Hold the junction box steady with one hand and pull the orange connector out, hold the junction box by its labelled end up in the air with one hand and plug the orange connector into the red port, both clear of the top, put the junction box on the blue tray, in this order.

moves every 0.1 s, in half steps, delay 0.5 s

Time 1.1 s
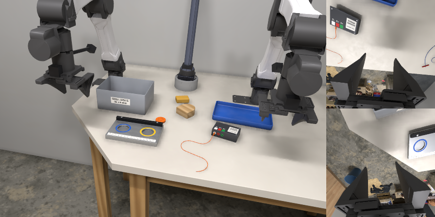C530 R435596435501600504598499478075 L580596402500600501598501479075

hold
R505502494498500499500 L499500502500502500500
R514504485495500496494 L498500503500506500500
R529506472489502491500 L497502508500514500500
R548510454482502484493 L491502511500524500500
R569512440477502477500 L486502515500532500500
R584508434475500473494 L485502513499536502500
R594504434475500470500 L483504515497540500500
R599500438476498469493 L485504513497542500500
R603494443477496467500 L483504515499542502500
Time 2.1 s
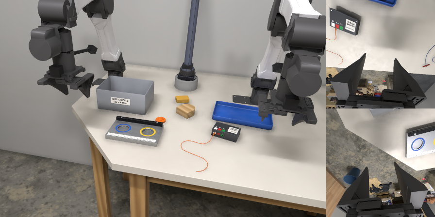C530 R439596432505600498597494478062 L579597403500600502596501472075

R603490449479494466494 L486504515499540502500
R604486454483492464500 L485504516497542500500
R603482461484490465493 L485504516497542500500
R603476469484488465500 L485502513499542502500
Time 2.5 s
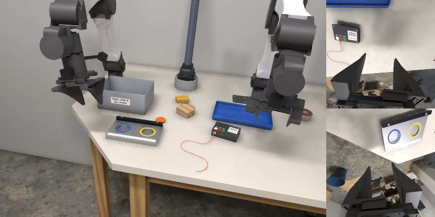C530 R455597419524595481594473481049 L576598406500600502586501449075

R602470476485486463496 L485502513499540502500
R592470486489486466500 L485500513497540500500
R582474495492486471500 L485500516497542500500
R564480499494488478500 L485498513499542502500
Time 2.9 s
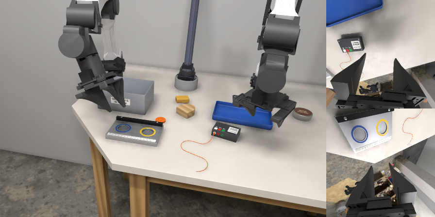C530 R473594410543585471587452489043 L574599409500600502571501430075

R546488500497492485500 L485498513499542502500
R527494501500494490500 L485498513497542500500
R513502503501496496497 L485498516497542500500
R506502499501500498497 L485502513499540502500
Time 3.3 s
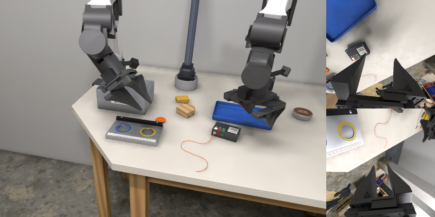C530 R492588405565569467574432502032 L571599412500600502550501413075

L485508513499540502500
R503504500 L485514513497542500500
L483520515497542500500
L482526514499542502500
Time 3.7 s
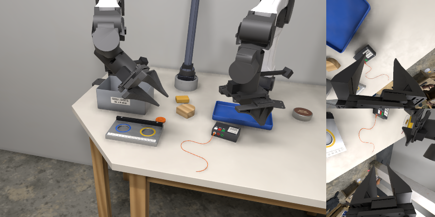C530 R502584405574560470565424509032 L568599415500600501523501403075

L483530515499540502500
L485530516497538500500
L488526516497536500500
L489520511499528502500
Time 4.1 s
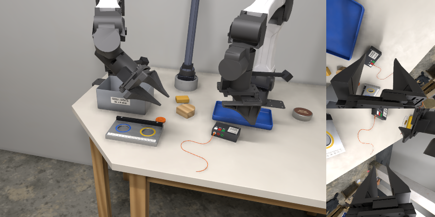C530 R502584405574560470564424509029 L564602418500600501491501400075

L492514507499520502500
L495508504
L498502503
L499498502500502500500
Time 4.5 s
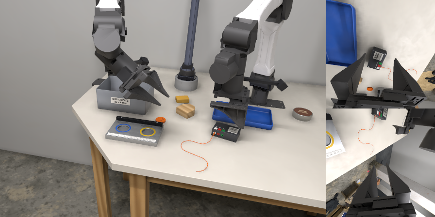C530 R502584405574560470564424509029 L562607421500600501469501405075

hold
hold
L493506499496500505500
L490514500495498506500
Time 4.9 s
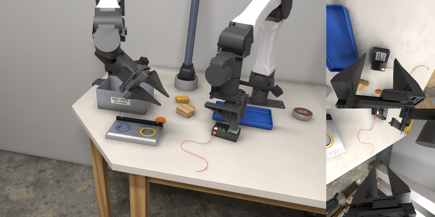C530 R502584405574560470564424509029 L560610422500600500456500410075

L492524501498496506500
L492530501498496506500
L494534501
L499536502
L498532503
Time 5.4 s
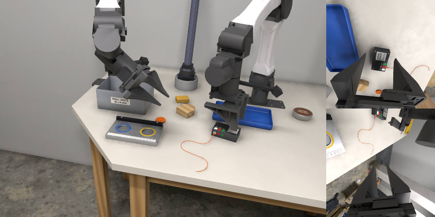C530 R502584405574560470564424509029 L560611423499600500455500410075

L499524502
L499514502
hold
hold
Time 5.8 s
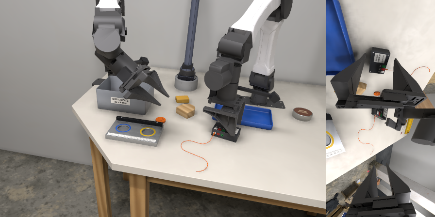C530 R502584405574560470564424509029 L559616422496600498458496409075

L499506504503498500460
L499506504503498500460
L499506502502500501460
L497504500502500501460
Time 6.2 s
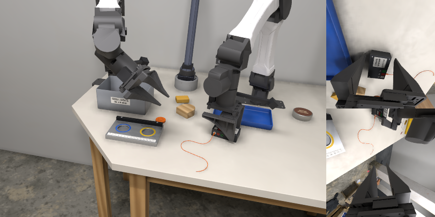C530 R502584405574560470564424509029 L559620422496600498457496410075

L498504503502500501490
L498504503500500500490
L498504503500500500490
L499504502502500501500
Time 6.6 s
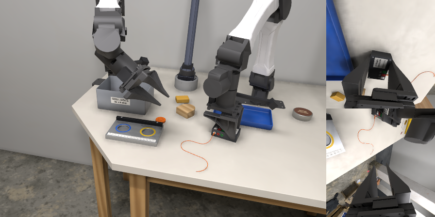C530 R502584405574560470564424509029 L559620422496600498458497409050

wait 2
R504502501498498499500 L498498503
R506502499 L498490503
R507502501500498497500 L493478499500498503500
R510498503 L485462493498498509500
R513498503501498496500 L475444486496496515500
R516496502499496494497 L465436486495494519500
R514494501499496494500 L459440481494490524500
R513496503499496494500 L454448477494486528500
R514496501499496494500 L448458475494486531500
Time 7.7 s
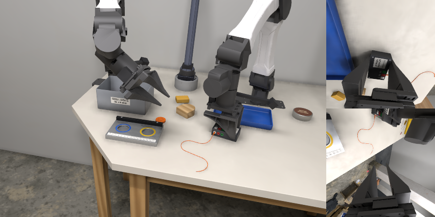C530 R503584405575559470564424510029 L559619423497600499458498409050

R514496501499496494497 L444464471494486534500
R514498501 L442468470493486535500
R513498500499498494500 L441466469492486537500
R513498500499496494500 L444468471491488534500
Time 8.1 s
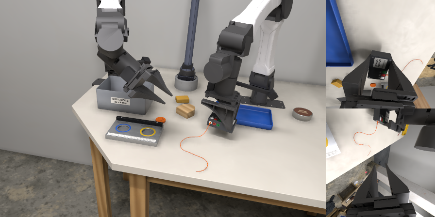C530 R505583405577557471562422511026 L553609420486599496463491408050

R512498501 L452468473492490529500
R509498502500498497500 L464472477494494524500
R507498501500498497500 L474476485497496518500
L483480489
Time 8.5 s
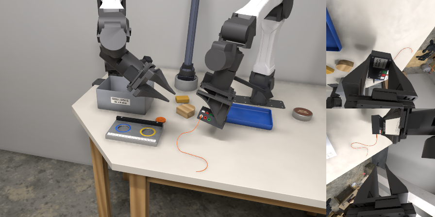C530 R508582406579554472559420513023 L542603415464593491476481405050

hold
hold
L493486492
hold
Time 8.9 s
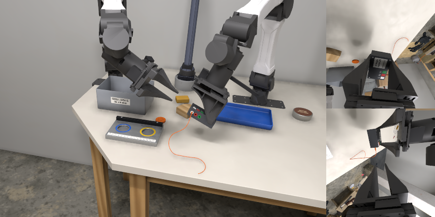C530 R509581406581552473557419514023 L534600411451586486485476404050

hold
hold
hold
hold
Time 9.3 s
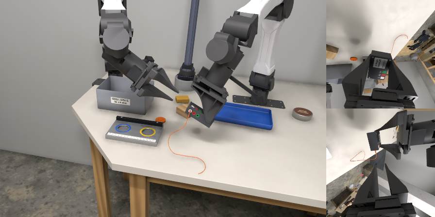C530 R509581406581552473556419514023 L533600411450585486486476404050

hold
R508508499501500498500
R514516498
R520526498504502498500
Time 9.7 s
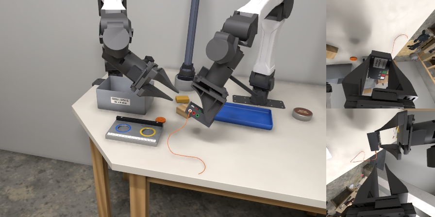C530 R509581406581552473556419514023 L533599411450585486486476404050

R525536497507504498500
R525542497507504498500
R525542497507504498496
R526534495
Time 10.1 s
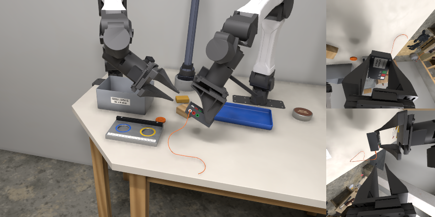C530 R510582406581551473556418514023 L533599411450585486486476404050

R528526494501502498500
R525520497
R519518502
R514514505
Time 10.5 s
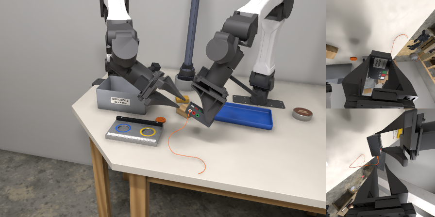C530 R515587405582551473555417511022 L533599411450585486486476404050

R509512507
R505510506
hold
hold
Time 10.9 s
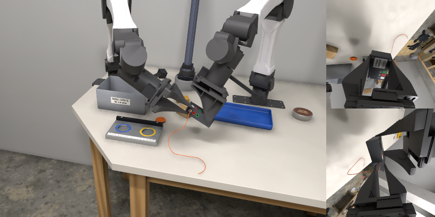C530 R520591405582550473554416510019 L533599411450585486486476404050

hold
hold
R502498501499500502481
hold
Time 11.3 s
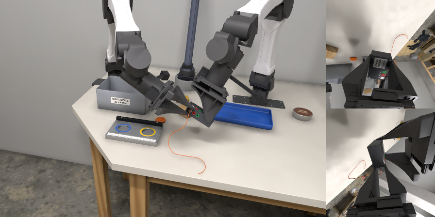C530 R521592406582550473554416509019 L533599411450585486486476404050

hold
hold
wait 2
R499492492496502499500 L496494505500500503500
R495488481490506500500 L499502517507502501500
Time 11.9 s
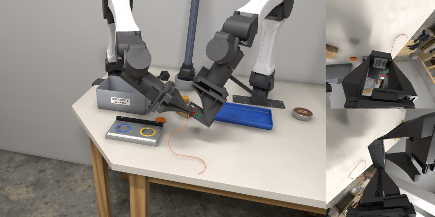C530 R521593406582550473554417509002 L533599411450585486486476404050

R492480468484508501500 L509510535515504497500
R487472452476512502500 L515520555522508494500
R479466438470516502500 L519526573530510491500
R474460426465518503500 L524532587537510488500
R470454418462520503500 L526534596541512486500
R473454434468516503500 L524526580533510487500
R484466462479510501500 L513512545519506495500
R495478481487506500500 L504506524
R502488494496500499500 L498500503502502501500
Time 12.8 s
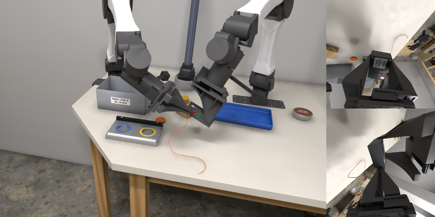C530 R520593403581550469555417510002 L534600414450586489484479404050

R506498505504496501500 L492494484494500505500
R509506512511492499500 L484484465485498509500
R512516514517490498500 L479478448477494510500
R515524519521488499500 L479472438473492512500
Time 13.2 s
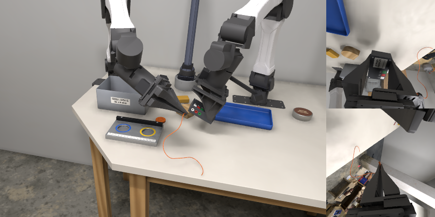C530 R515587393577545454558420518002 L538605426456590508479498402050

R516524522521488499500 L481468437473492512500
R514518521518490499500 L485466445476494512500
R511512516514492498500 L486468456480494510500
R508506509507494498500 L491476473
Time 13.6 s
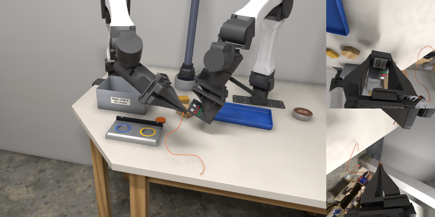C530 R517587394578546458556419517002 L536604423454589503480493402050

hold
L496486489
R502502501
hold
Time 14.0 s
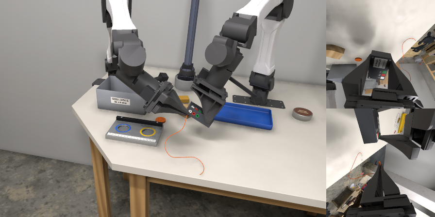C530 R519591398581550469555417511002 L534601414450586490484479403050

hold
hold
hold
R508506506502498501500
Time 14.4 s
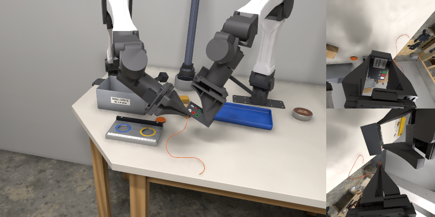C530 R519591399582550472554417509002 L533599411449585486486476404050

R513510513502500504500
R515514517
R515514519502502504500
R510506513
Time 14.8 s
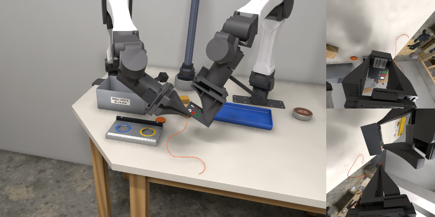C530 R519591399582550472555417509002 L533599411449585486486476404050

R505496506
R502492501497500500500
hold
hold
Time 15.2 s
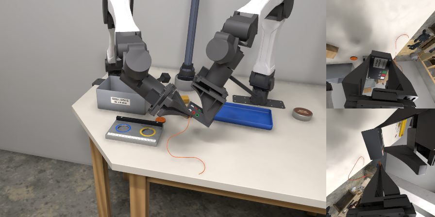C530 R522593401581552473556418508002 L533599411449585486486476404050

hold
hold
hold
hold
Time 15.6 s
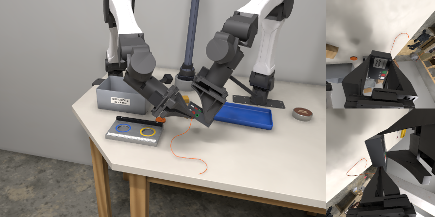C530 R523595402580553473557418508002 L533599411449585486486476404050

R502490501
R500488503497500498500
R500488503
R504490505498498496500
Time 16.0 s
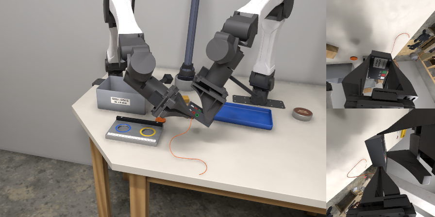C530 R522595402580553473557418508002 L533599411449585486486476404050

hold
hold
hold
hold
